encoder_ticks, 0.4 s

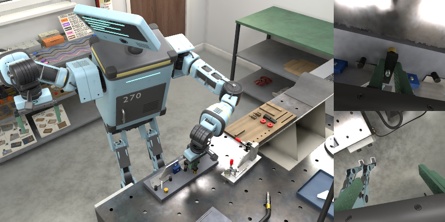R joints 26 122 13 98 126 -103 14, 337 -482 425, 0 0 -100, 0 -100 0, 110. L joints 94 21 -87 87 88 -89 76, 468 71 56, -18 -4 -98, 19 -98 0, 19. Torso joints 470. Base. Camera 1329 -505 1125, -71 37 -59, 48 88 -2
2341,3441,2190,3165,3480,872,2207,110,3122,2291,1053,3036,3047,1032,2917,19,470,0,0,2048

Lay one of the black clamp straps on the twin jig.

2339,3441,2191,3164,3481,872,2206,110,3115,2289,1051,3029,3040,1038,2912,0,470,0,0,2048
